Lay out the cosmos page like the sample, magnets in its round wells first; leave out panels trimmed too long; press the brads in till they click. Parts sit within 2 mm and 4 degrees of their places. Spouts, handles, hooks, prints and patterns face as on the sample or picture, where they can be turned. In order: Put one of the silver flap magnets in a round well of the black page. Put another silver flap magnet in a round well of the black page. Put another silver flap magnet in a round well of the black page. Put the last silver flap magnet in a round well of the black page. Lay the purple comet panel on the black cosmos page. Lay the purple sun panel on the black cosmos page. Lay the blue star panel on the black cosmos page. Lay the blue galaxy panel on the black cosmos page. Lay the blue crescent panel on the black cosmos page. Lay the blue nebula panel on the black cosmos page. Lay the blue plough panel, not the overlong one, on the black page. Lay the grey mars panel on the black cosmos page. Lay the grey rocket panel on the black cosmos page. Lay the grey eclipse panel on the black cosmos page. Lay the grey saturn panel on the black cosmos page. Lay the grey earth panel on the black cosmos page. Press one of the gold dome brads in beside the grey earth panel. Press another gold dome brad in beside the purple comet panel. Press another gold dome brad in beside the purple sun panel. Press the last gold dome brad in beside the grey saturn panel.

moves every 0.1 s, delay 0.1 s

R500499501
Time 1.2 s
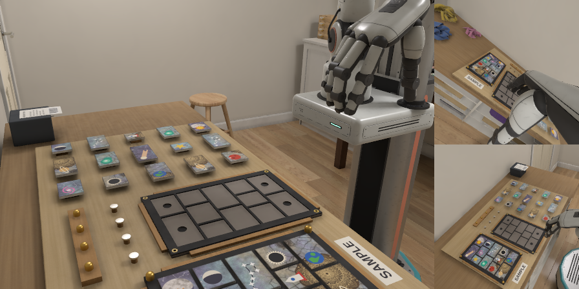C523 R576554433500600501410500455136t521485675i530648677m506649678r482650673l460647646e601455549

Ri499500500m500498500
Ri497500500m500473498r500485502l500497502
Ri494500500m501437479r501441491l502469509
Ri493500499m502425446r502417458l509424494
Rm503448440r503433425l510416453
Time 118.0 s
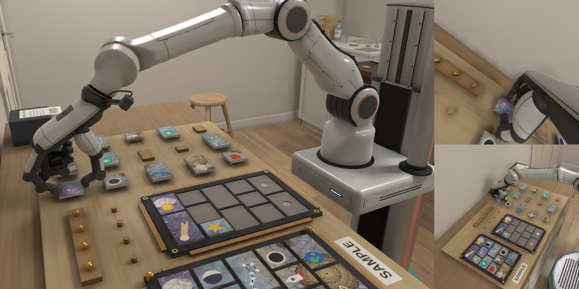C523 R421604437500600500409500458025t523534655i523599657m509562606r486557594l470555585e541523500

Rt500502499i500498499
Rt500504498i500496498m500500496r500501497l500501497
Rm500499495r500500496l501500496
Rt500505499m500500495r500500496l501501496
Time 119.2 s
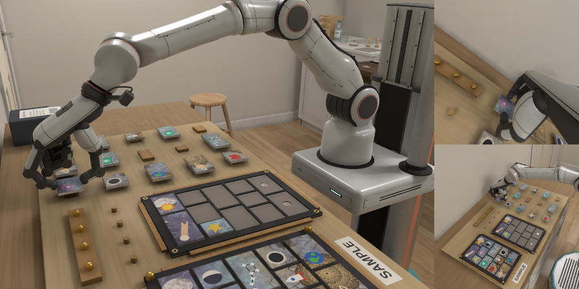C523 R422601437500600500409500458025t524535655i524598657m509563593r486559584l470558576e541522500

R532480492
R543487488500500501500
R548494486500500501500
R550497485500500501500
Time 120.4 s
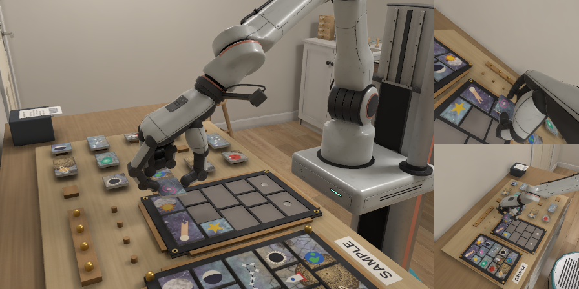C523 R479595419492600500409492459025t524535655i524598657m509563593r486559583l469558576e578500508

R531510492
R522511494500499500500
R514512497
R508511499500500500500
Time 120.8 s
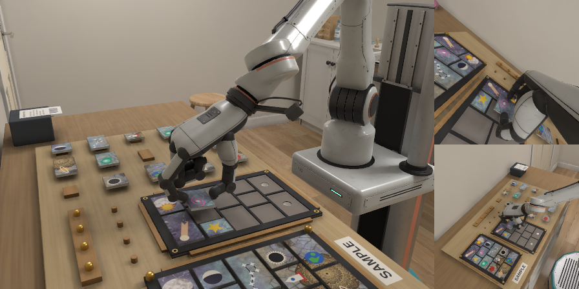C523 R491600416490599500410491458025t524535655i524598657m509563593r486559583l469558576e583498510

R503507500
R500503500
R500500501
hold
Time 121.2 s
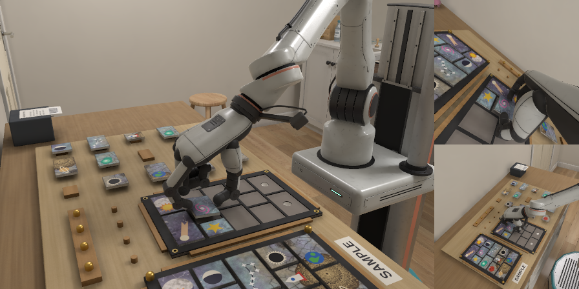C523 R492602415490599500410491458025t524535655i524598657m509563593r486559583l469558576e583499509

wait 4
R500499502
hold
hold
hold
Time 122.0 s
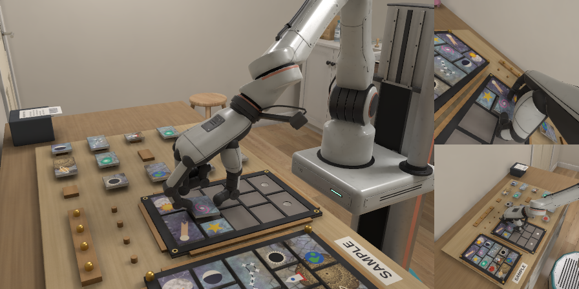C523 R492602416490600500410491458025t524535655i524598657m509563593r486559583l469558576e583499509

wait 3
R501502502499499499500
R501505502499498499500
R501505501499499499500
R501503501
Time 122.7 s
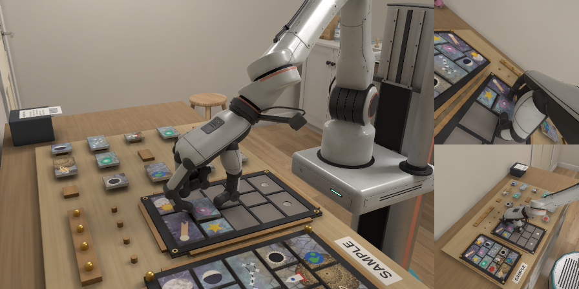C523 R492604416491600499410492457025t524535655i524598657m509563593r486559583l469558576e583499509

R501501501
R502500501t500503499i501497499
Rt500501500i500499500
Rt500499500i500501500
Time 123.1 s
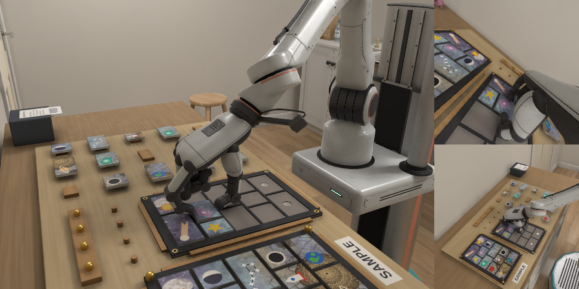C523 R493605415492600499410492457025t524535655i524598657m509563593r486559583l469558576e583499509

Rt500498500
Rt500497500i500502500
Rm500499505r500499503l500498503
Rt500499500m500499508l501497504
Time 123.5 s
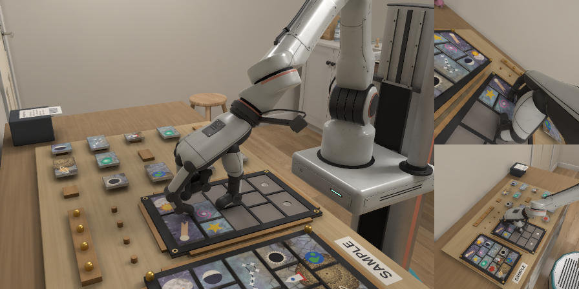C523 R493605415492600499410492457028t524533655i524600657m509563593r486559584l469558576e583499509

R501499501m500500508l501498504
Rm500500506r500500503l501499504
Rm500500504
Rm500500503r500500503l500500503
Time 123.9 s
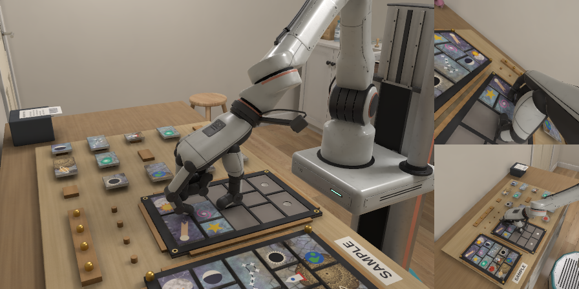C523 R493605415491600499410492457028t524532655i524601657m509562603r486558588l470555581e583499509

Rr500500503
Rr500500503l501500502
R500498501r500500503
R500494501r500499502
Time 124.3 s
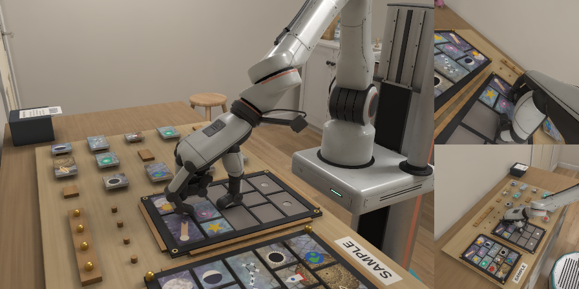C523 R493605415492600499410492457028t524532655i524601657m509562605r486558592l470555584e583499509

R499488502t499499501i499501501
R494480506
R486475512
R475478521500500499500
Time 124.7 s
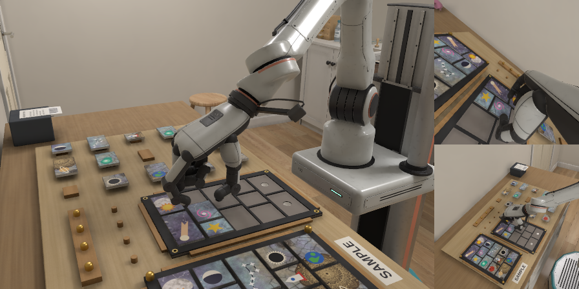C523 R491599417491600499410492457029t523531656i523601658m509562605r486557594l470555584e584498510

R465485529
R460493533
R458496534500500499500
R459498534
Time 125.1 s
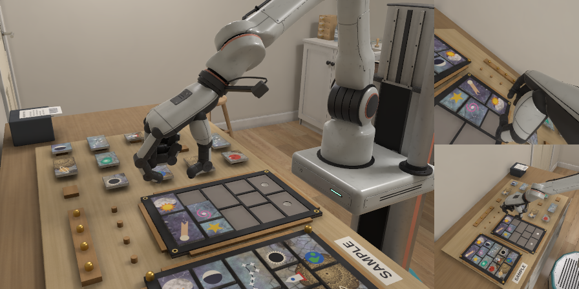C523 R476594429493600499410493457030t523531656i523601658m509562605r486557594l470555584e582498513

R459498533500501500500
R459499534
R459499534500501500500
R459499534
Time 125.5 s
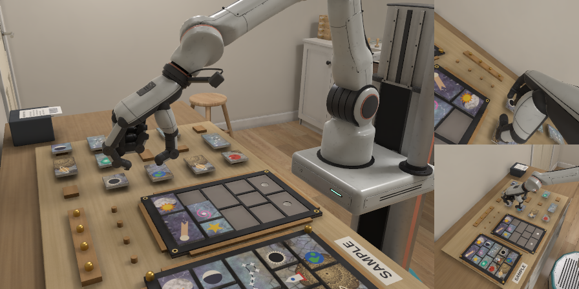C523 R458593443495600499410495457030t523531656i523601658m509562605r486557594l470555584e574500514

R460499533501501500500
R460499534
R460499533500500500500
R459499534500500500500
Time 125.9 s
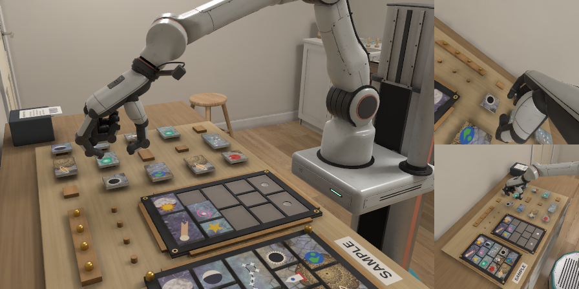C523 R440593457496600499409496458030t523531656i523601658m509562605r486557594l470555584e564503514

R459499534500501500500
R459499533500501500500
R460499533500501500500
R460499533
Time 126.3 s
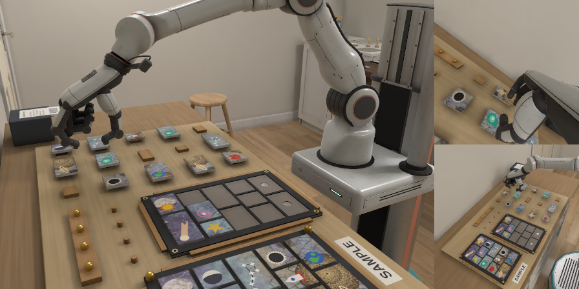C523 R422593471498600499409498458030t523531656i523601658m509562605r486557594l470555584e551510516

R460499533500501500500
R464500530
R468501527501500500500
R475502521500500500500
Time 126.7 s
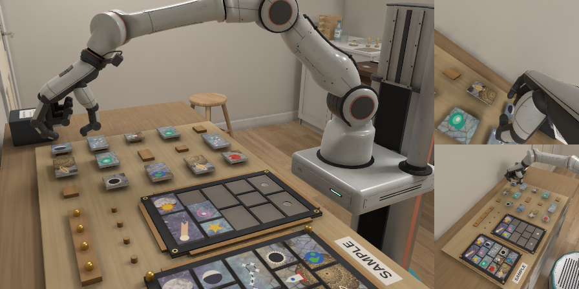C523 R406594485500600499409499459030t523531656i523601658m509562605r486557594l470555584e537520519

R479504517500501500500
R487506511
R493507506
R497505502
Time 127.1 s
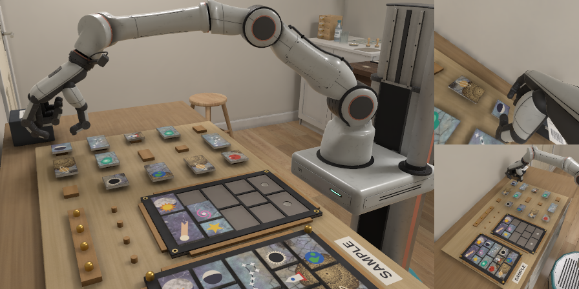C523 R397596491501600499409501459030t523531656i523601658m509562605r486557594l470555584e528530521

R499502500
hold
R502499500
hold
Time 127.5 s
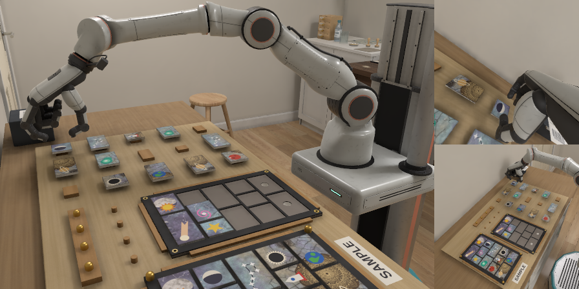C523 R397597492500600500409500459030t523531656i523601658m509562605r486557594l470555584e527531521

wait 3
R501499499
R502499499
hold
hold
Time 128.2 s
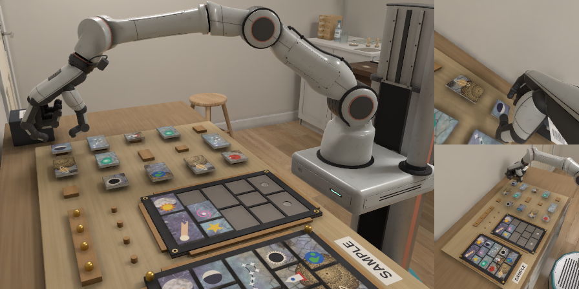C523 R397597491500600500409500459030t523531656i523601658m509562605r486557594l470555584e528530521

hold
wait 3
R501508500
R501517501
R501517501
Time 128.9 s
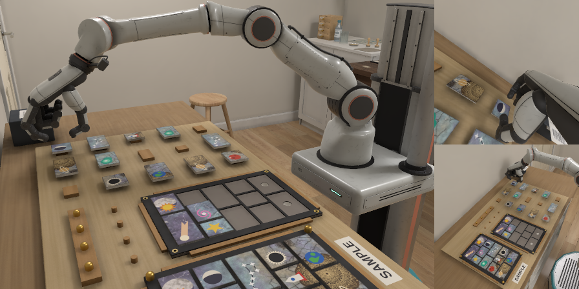C523 R397599491500600500409500459030t523531656i523601658m509562605r486557594l470555584e528530521

R500509501
R501504500
R501502500
hold
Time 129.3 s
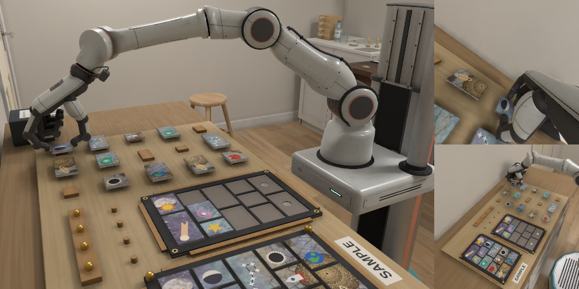C523 R397604492500600500409500459030t523531656i523601658m509562605r486557594l470555584e527531521

hold
Rt501505499i501496499
hold
hold
Rt499497501i500499499
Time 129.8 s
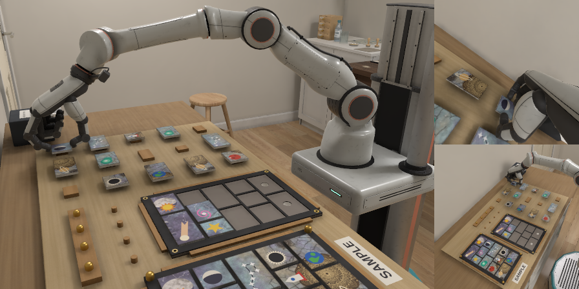C523 R397605492500600500409500459025t523534655i524599657m509562605r486557594l470555584e527531521

Rt499499500i500496498m500500498r500500499l500501499
Rt500501500m500499495r500500496l501501497
Rt501504498i501495499r500500496l501500496
Rm500500495r500500496l501501496
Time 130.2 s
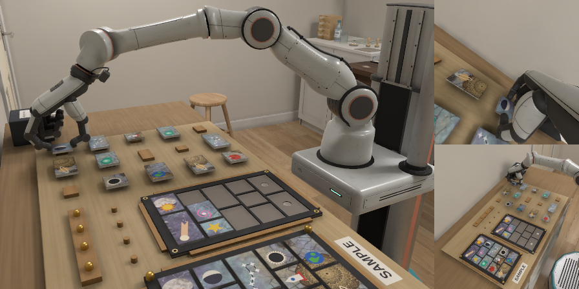C523 R397605492500600500409500459025t523533656i524597656m509562603r486557592l470556583e527531521

Rm500500495r500500496l500501496
Rm500500496r500501496l500501497
Rm500500496r500501496l500501497
R501496500
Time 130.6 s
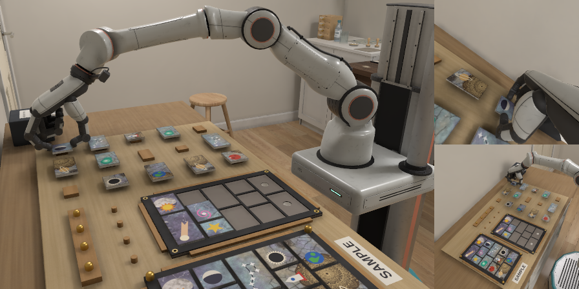C523 R397605492500600500409500459025t523533655i524596656m509561596r486557586l470557578e527531521

R501492500m500501498r499501498l500501498
R505484497
R511477493m500501499r500502498
R522475486
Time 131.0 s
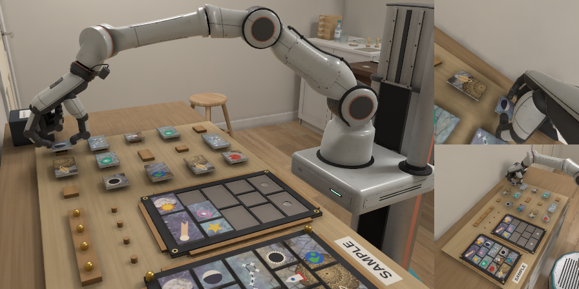C523 R398602491500600499409500459025t523533655i524596656m509562593r486558583l469558575e528530521

R533482478501500501500
R540489473
R543494471
R544498471500499500500
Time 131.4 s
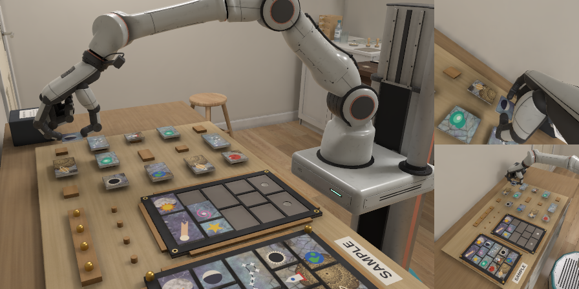C523 R410594482498600500409499459026t523533655i524596656m509563593r486560582l469558575e540517518

R544499470500499501500
R544499470500500501500
R544499471
R543499471500500500500
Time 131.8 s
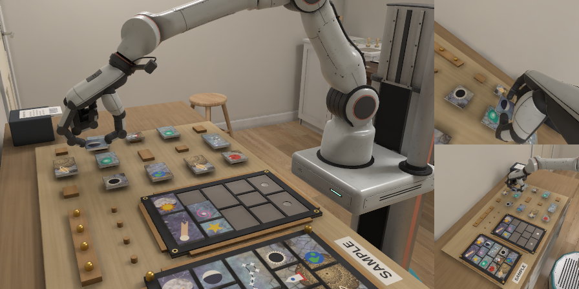C523 R429593469496600500409496459026t523533655i524596656m509563593r486560582l469558575e556507516

R543499471
R543499471500499500500
R543499472500499501500
R543499471
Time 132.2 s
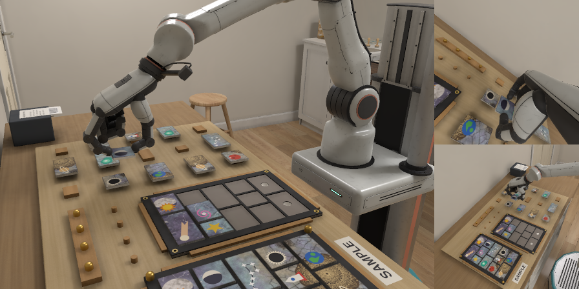C523 R447593457495600500409495459026t523533655i524596656m509563593r486560582l469558575e569501516

R543499471500500500500
R543500471500500500500
R543501472
R540504473500500500500
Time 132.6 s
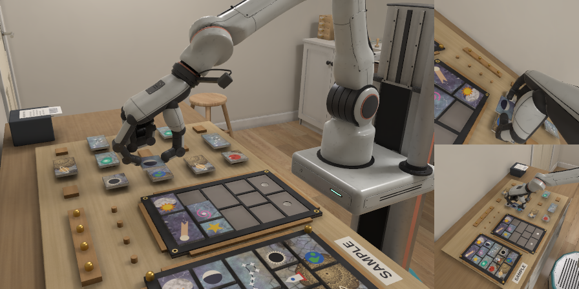C523 R466594444492600500409493459026t523533655i524596656m509563593r486560582l469558575e580498516

R537507476500500501500
R530510480
R523512485
R515513490
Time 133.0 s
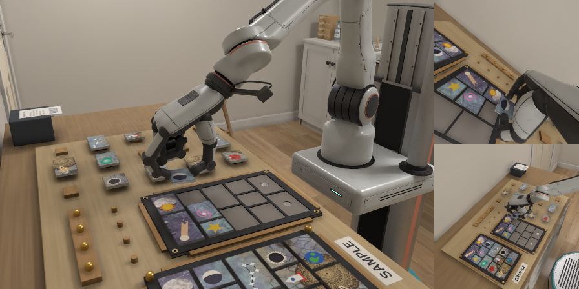C523 R481596433490600501409491459026t523533655i524596656m509563593r486560582l469558575e585497517

R509513495499499500500
R504509499
R502505501
R500501501500500500500
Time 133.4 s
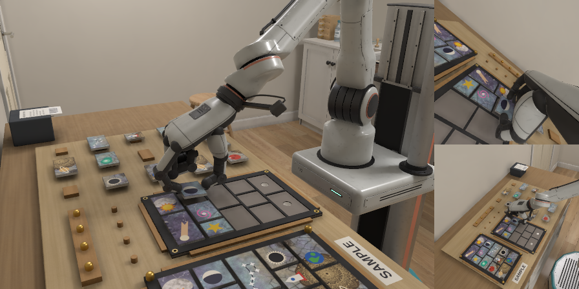C523 R486602430490600500409491459026t523533655i524596656m509563593r486560582l469558575e585497515

hold
hold
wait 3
R500499502
R499499502
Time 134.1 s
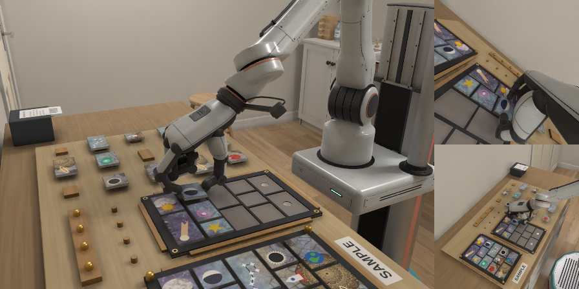C523 R486602430490600500409491459026t523533655i524596656m509563593r486560582l469558575e585497515

hold
hold
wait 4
R501502501499500500500
R501505501499499501500
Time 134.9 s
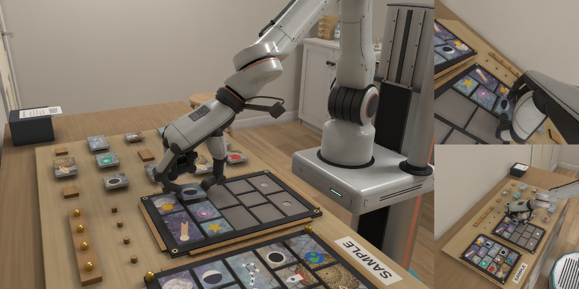C523 R485602430490600500409491459026t523533655i524596656m509563593r486560582l469558575e585497515

R500505502499499501500
R500503501
R502502501
R503501500t500503500
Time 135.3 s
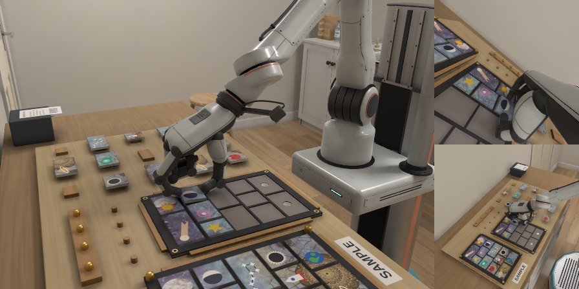C523 R485604430489599499410490458026t523533655i524596656m509563593r486560582l469558575e585497515

Rt500501500i500499500
Rt500499500i500501500
Rt500498500i500502500
Rt500497500i500503500
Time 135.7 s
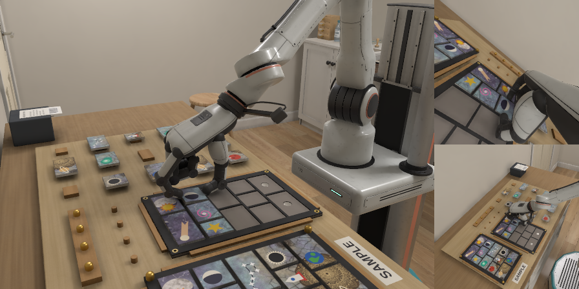C523 R486605430489599499410490458026t523533655i524596657m509563593r486560582l469558575e585497515

Ri500503500m500500501r500500501l500500501
hold
hold
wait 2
R501494501
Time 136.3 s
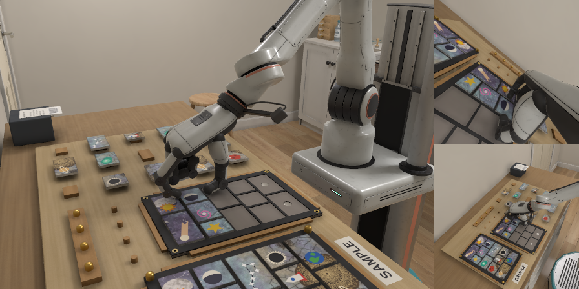C523 R486605430489599499410490458030t523530655i524600657m509563594r486560583l469558576e585497515

R500488502t498497502i499502501
R493480507t499499501m500499505r500498504l500500502
R484476514500500499500t500501500m500499508r500497505
R472480523m500500508r500497505l501497505
